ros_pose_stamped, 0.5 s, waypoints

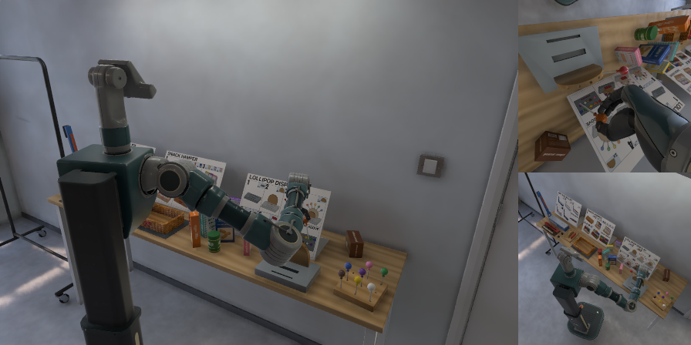R 453 -518 203, 50 -55 -67, 13 81 -57, 14, tips 15 31 124, 24 59 125, 6 62 125, -10 43 56, -22 42 51. Base. Camera -792 -550 884, 92 16 -36, 17 -98 1
pose: {position: {x: 0.4526, y: -0.5181, z: 0.2030}, orientation: {x: -0.021, y: 0.913, z: -0.308, w: 0.266}}
gripper: {position: 0.0144}
thumb: {thumb_x: 0.0153, thumb_y: 0.0312, thumb_z: 0.1240}
index: {index_x: 0.0237, index_y: 0.0593, index_z: 0.1246}
middle: {middle_x: 0.0060, middle_y: 0.0621, middle_z: 0.1254}
ring: {ring_x: -0.0100, ring_y: 0.0433, ring_z: 0.0556}
little: {little_x: -0.0218, little_y: 0.0416, little_z: 0.0509}
base: {forward: 0.0000, left: 0.0000, turn_left: 0.000}

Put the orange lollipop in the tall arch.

pose: {position: {x: 0.4303, y: -0.4242, z: 0.2288}, orientation: {x: -0.142, y: 0.902, z: -0.324, w: 0.248}}
gripper: {position: 0.0002}
thumb: {thumb_x: 0.0143, thumb_y: 0.0411, thumb_z: 0.1209}
index: {index_x: 0.0227, index_y: 0.0553, index_z: 0.1230}
middle: {middle_x: 0.0061, middle_y: 0.0552, middle_z: 0.1226}
ring: {ring_x: -0.0102, ring_y: 0.0436, ring_z: 0.0554}
little: {little_x: -0.0210, little_y: 0.0408, little_z: 0.0517}
base: {forward: 0.0002, left: 0.0002, turn_left: 0.000}
